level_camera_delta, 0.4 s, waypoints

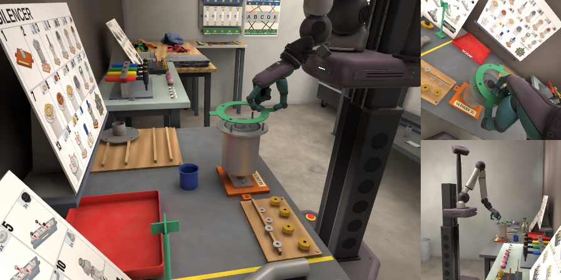R 156 265 751, 0 100 0, -98 0 -19, 21, tips 17 22 107, 18 70 108, 6 45 63, -10 43 56, -22 42 51. Base. Camera 469, 1 42 91, 100 -2 0

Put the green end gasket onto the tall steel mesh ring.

R501502499500500500485t500506498i501491497m500500500r500500500l500500500 B500500500
